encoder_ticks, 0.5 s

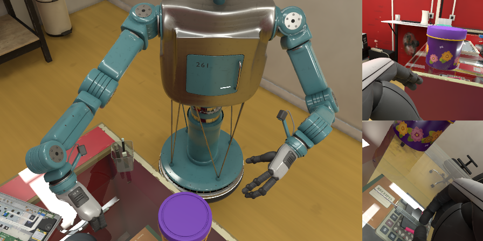R joints 83 26 -22 31 61 -80 -56, 697 -343 -5, -2 1 -100, 71 71 0, 0, tips 17 36 106, 19 54 107, 6 44 74. L joints 47 28 -26 102 64 -59 35, 577 69 30, -8 -75 -66, -97 21 -12, 96, tips 15 12 123, 21 -106 124, 4 -106 125. Torso joints 213. Camera 1098 -125 796, -69 1 -72, 0 100 1
2998,2339,1795,2398,2741,1138,1408,0,17,36,106,19,54,107,6,44,74,2577,2365,1747,3211,2781,1377,2446,96,15,12,123,21,-106,124,4,-106,125,213

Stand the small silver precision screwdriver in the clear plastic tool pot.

2997,2338,1796,2394,2740,1142,1404,0,19,41,104,20,49,105,6,44,69,2578,2365,1747,3210,2781,1377,2445,96,15,12,123,21,-106,124,4,-106,125,213
